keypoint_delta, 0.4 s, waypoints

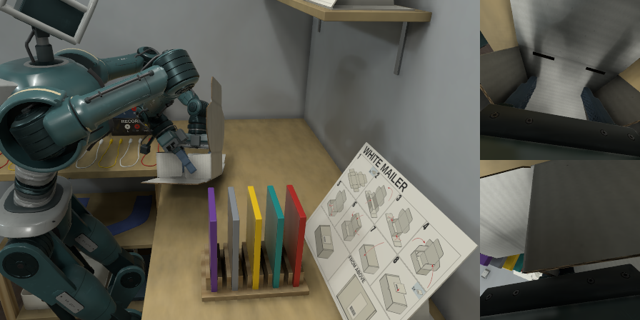R -129 534 1026, 61 70 -37, 7 42 90, 2. L -138 625 1194, -3 88 -47, 100 0 -6, 80. Base. Camera 664, 1 44 90, 100 -2 0

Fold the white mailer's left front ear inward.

R504457580497453450496461434 L503513540487450437507449434 B500500500
